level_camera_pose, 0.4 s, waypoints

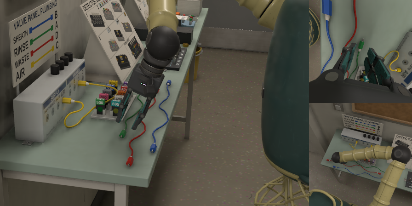R -45 576 1285, -35 93 6, -92 -36 16, 34. Camera 628, 2 38 92, 100 -4 0
R489644571465593506408464516034

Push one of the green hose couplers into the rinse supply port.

R489645571465593506408464516034
